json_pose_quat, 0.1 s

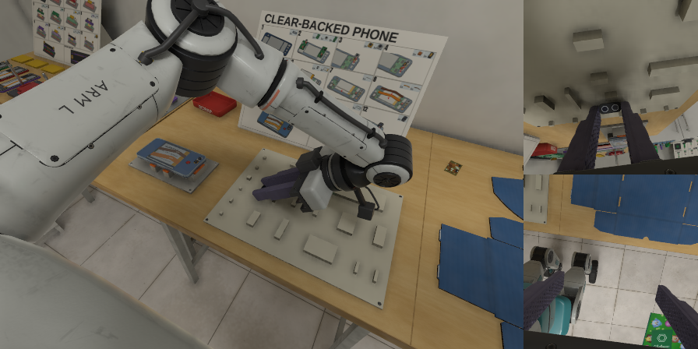R 279 -304 1199, 0 0 -100, 0 -100 0, 128. L 461 203 872, -1 77 -64, -100 -2 0, 29. Base. Head 28 46. Camera 141 38 1286, 61 33 -72, 47 -88 0
{"right": {"position": [0.279, -0.304, 1.199], "rotation": [0.000, 1.000, 0.000, 0.000], "gripper": 0.128}, "left": {"position": [0.461, 0.203, 0.872], "rotation": [0.299, -0.646, 0.634, 0.304], "gripper": 0.029}, "base": [0.000, 0.000, 0.000], "head": [0.489, 0.801]}

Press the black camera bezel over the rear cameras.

{"left": {"position": [0.461, 0.203, 0.878], "rotation": [0.294, -0.647, 0.636, 0.302], "gripper": 0.027}}
